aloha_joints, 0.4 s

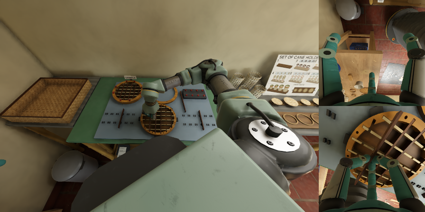R joints 75 42 -98 116 -140 92 -8, 431 -176 62, 8 2 -100, -52 -85 -6, 1, tips 0 -12 146, 5 3 145, -6 4 145. L joints 114 78 -95 120 -123 129 -93, 359 402 316, 0 0 -100, 0 -100 0, 142, tips 0 82 147, 71 -41 147, -71 -41 147. Torso joints 418. Base. Head -30 53. Camera 90 -36 645, 52 -31 -80, -51 -86 0
[1.995, 1.353, -1.667, 2.095, -2.142, 2.256, -1.618, 1.00, 0.000, 0.082, 0.147, 0.071, -0.041, 0.147, -0.071, -0.041, 0.147, 1.306, 0.731, -1.715, 2.032, -2.450, 1.603, -0.132, 0.01, 0.000, -0.012, 0.146, 0.005, 0.003, 0.145, -0.006, 0.004, 0.145, 0.418, 0.000, 0.000, 0.000, -0.531, 0.919]

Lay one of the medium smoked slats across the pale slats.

[1.995, 1.353, -1.667, 2.095, -2.142, 2.257, -1.618, 1.00, 0.000, 0.082, 0.147, 0.071, -0.041, 0.147, -0.071, -0.041, 0.147, 1.306, 0.736, -1.714, 2.030, -2.448, 1.600, -0.136, 0.00, 0.000, 0.000, 0.139, -0.010, -0.006, 0.135, 0.008, -0.005, 0.135, 0.418, 0.000, 0.000, 0.000, -0.530, 0.919]
